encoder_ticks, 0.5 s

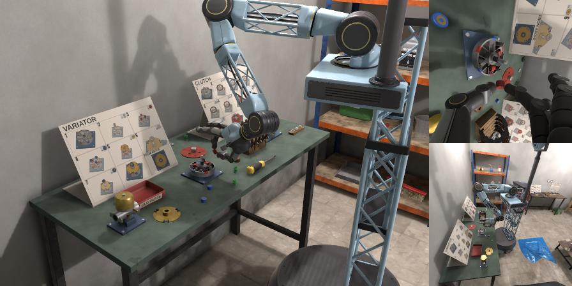R joints -3 81 39 135 45 -100 -16, 498 185 107, 73 -28 -63, 62 -12 77, 15, tips 0 -21 176, 30 103 172, 0 18 178, -30 103 173. Torso joints 736. Camera -129 1570 832, 38 -82 -42, -91 -42 0
2019,2972,2493,3586,2563,912,1869,15,0,-21,176,30,103,172,0,18,178,-30,103,173,736

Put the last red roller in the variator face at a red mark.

1975,2985,2330,3607,2178,941,2263,1,0,-17,175,30,101,174,0,11,176,-30,100,174,736
